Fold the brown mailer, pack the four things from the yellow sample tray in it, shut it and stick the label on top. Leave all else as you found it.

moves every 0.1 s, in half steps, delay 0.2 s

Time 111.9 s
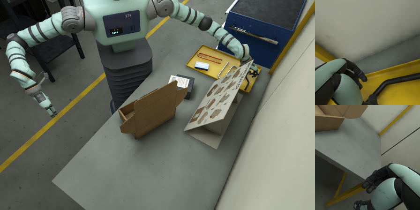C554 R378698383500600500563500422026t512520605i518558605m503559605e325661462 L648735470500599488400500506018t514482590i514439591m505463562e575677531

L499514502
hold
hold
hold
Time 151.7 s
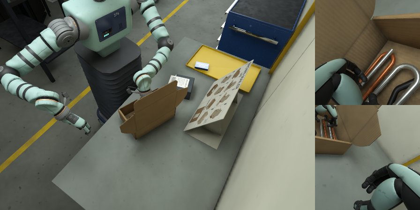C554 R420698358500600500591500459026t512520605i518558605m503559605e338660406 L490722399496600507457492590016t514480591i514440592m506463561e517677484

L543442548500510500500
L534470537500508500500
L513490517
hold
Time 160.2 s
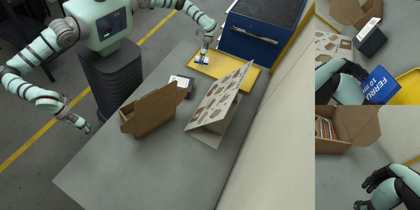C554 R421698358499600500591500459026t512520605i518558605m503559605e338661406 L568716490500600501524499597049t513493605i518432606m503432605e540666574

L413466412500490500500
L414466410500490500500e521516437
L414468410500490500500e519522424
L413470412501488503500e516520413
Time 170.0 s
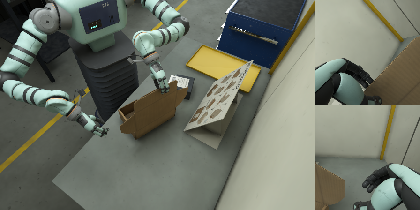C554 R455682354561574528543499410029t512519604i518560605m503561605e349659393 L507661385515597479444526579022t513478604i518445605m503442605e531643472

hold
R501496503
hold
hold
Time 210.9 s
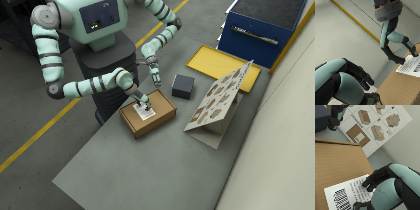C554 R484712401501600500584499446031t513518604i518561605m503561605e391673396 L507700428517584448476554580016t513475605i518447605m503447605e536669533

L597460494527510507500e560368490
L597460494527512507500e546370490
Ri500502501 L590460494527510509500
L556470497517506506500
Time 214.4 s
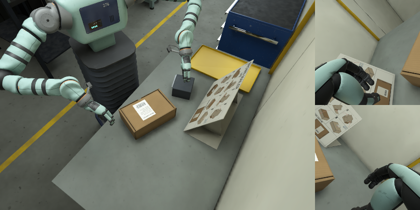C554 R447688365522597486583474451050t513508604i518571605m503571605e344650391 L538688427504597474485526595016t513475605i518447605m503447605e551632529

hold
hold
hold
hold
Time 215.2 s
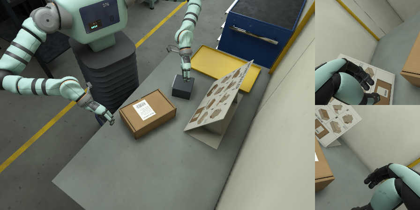C554 R447688365522597486583474451050t513508604i518571605m503571605e344650391 L538688427504597474485526595016t513475605i518447605m503447605e551632529

done
